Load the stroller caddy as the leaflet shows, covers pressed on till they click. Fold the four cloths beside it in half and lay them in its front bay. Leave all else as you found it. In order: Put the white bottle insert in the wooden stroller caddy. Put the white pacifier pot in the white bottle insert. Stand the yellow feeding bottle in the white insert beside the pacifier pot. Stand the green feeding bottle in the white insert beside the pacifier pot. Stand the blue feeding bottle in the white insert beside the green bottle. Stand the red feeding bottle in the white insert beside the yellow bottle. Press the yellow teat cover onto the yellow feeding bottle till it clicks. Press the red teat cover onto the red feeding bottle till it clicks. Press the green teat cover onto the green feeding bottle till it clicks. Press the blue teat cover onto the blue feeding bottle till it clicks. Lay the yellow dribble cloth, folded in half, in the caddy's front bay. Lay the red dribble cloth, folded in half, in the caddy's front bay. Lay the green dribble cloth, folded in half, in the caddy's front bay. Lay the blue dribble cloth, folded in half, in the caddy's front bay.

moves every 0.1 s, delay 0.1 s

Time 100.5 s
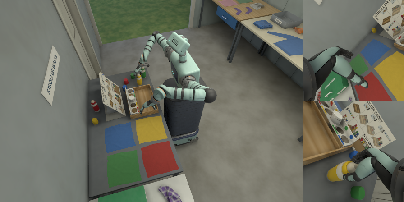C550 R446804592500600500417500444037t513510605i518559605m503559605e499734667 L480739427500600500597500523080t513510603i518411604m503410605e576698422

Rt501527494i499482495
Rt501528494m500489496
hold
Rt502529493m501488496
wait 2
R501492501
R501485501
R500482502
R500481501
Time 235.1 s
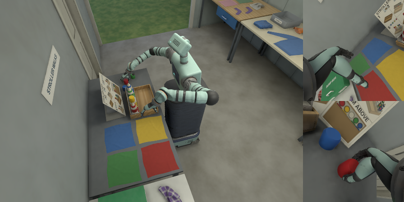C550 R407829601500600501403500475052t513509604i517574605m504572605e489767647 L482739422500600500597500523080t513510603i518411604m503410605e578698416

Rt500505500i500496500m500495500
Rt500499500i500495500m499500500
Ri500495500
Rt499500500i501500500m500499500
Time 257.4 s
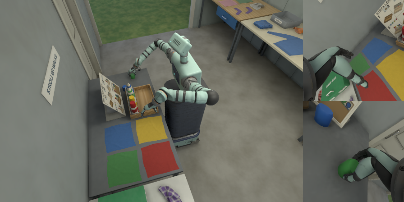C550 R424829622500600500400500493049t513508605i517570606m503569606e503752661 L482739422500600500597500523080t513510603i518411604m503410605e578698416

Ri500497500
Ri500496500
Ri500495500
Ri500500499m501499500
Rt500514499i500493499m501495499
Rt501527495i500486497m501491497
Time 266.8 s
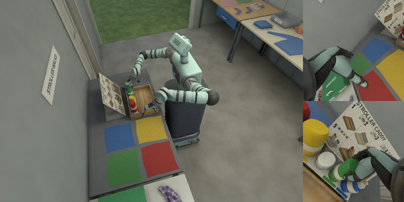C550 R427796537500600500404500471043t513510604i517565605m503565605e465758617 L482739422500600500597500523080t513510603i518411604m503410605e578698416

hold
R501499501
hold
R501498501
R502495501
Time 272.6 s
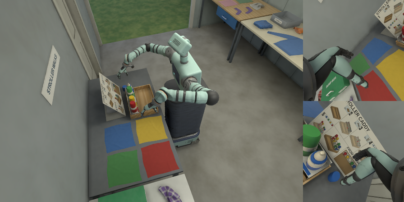C550 R409789573501600500415501448072t513497605i517582606m504582606e477752641 L482739422500600500597500523080t513510603i518411604m503410605e578698416

R490530510500495501500
R495535502
R498536497
R498533496
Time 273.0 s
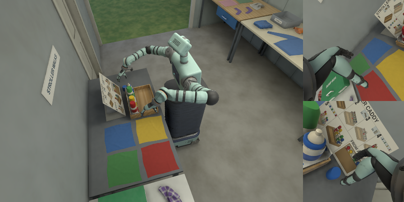C550 R406802576500600500417500444072t513497605i517582606m504582606e478757640 L482739422500600500597500523080t513510603i518411604m503410605e578697416

R500520498
R501506500
hold
hold
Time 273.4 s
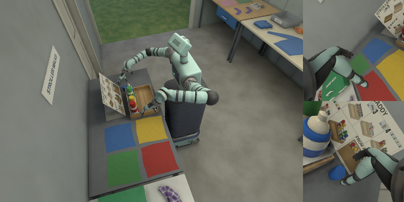C550 R405810575500600500417500444072t513497605i517582606m504582606e478763638 L482739422500600500597500523080t513510603i518411604m503410605e578697416

hold
R501498500
hold
R501498499
hold
R501498500
hold
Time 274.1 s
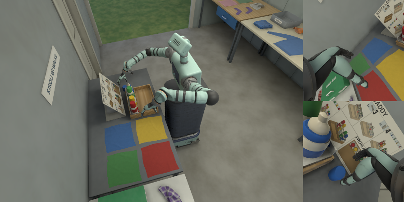C550 R405810574500600500417500444072t513497605i517582606m504582606e478763638 L482739422500600500597500523080t513510603i518411604m503410605e578697416

hold
R501508501
R501517501
R501519501
R501519501
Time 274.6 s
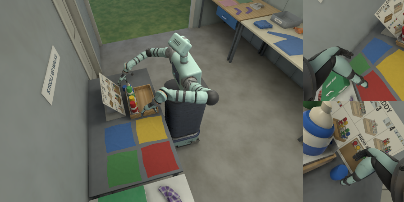C550 R405816575500600500417500444072t513497605i517582606m504582606e479766637 L482739422500600500597500523080t513510603i518411604m503410605e578697416

R501520501
R502519500
R502519501
R501518501
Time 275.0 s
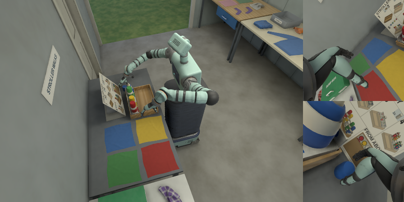C550 R406826575500600500417500444072t513497605i517582606m504582606e480771635 L482739422500600500597500523080t513510603i518411604m503410605e578697416

R501510501
R501502500
R501499500
hold
Rt500502500i500498500m500498500
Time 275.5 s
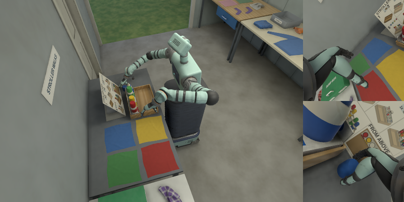C550 R406829575500600500417500444072t513497605i517582606m504582606e480772635 L482739422500600500597500523080t513510603i518411604m503410605e578697416

Rt500504500i500496500m500496500
Rt500504500m500496500
Rt500504500i500496500m500496500
Rt500504500i500496500m500495500
Rt500504500
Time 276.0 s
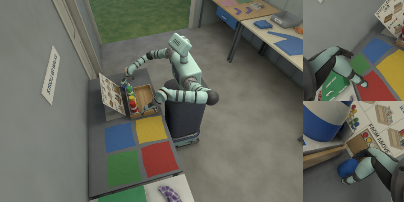C550 R406829575500600500417500444064t513501605i517578606m504578606e480772635 L482739422500600500597500523080t513510603i518411604m503410605e578697416

Rt500504500i500496500m500495500
Rt500504500i500496500m500495500
Rt500504500m500495500
Rt500504500i500496500m500495500
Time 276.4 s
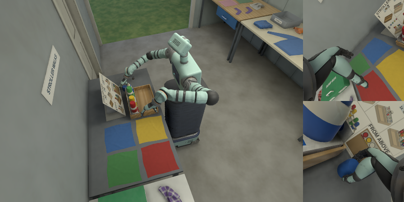C550 R406829575500600500417500444054t513506605i517573606m504572606e480772635 L482739422500600500597500523080t513510603i518411604m503410605e578697416

Rt500504500i500496500m500495500
Rt500504500i500496500m500495500
Rt500499500i500496500m500499500
Ri500495500
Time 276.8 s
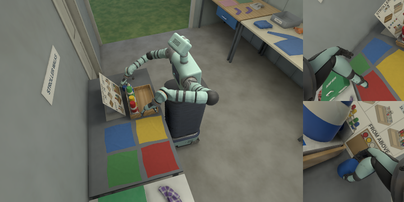C550 R406829575500600500417500444046t513508605i517568606m504567606e480772635 L482739422500600500597500523080t513510603i518411604m503410605e578697416

Rt500506500i500497500m500497499
Rt501521497i500490498m500493498
Rt502533492i500483496m500489497
Rt503535490i500479495m500488497
Rt503535490i499477495m500486497
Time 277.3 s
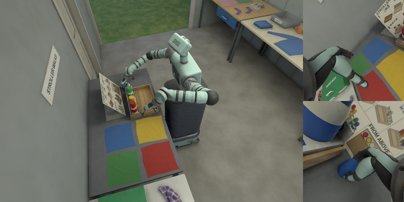C550 R406829575500600500417500444042t513511605i518566605m504566605e480772635 L482739422500600500597500523080t513510603i518411604m503410605e578697416

Ri499477494m500485496
Rt502526493i499482496m500488497
Rt502524495i500484497m500490498
hold
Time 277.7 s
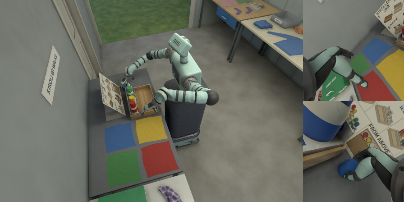C550 R406829575500600500417500444040t513512605i517565605m503564605e480772635 L482739422500600500597500523080t513510603i518411604m503410605e578697416

hold
hold
hold
R501486500
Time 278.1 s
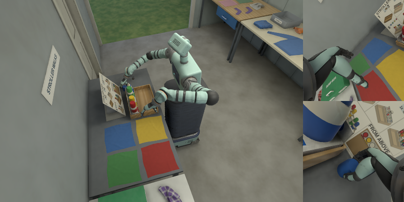C550 R406829575500600500417500444041t513511605i518565605m503564605e480772635 L482739422500600500597500523080t513510603i518411604m503410605e578697416

R501474500
R501471500
R501470501
R502471501t501526494
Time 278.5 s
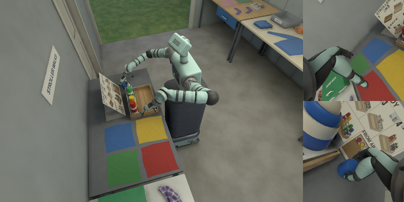C550 R406817575500600500417500444041t513511605i518565605m503564605e479766637 L482739422500600500597500523080t513510603i518411604m503410605e578697416

R502471501
R502471502
R502471501
R503471501
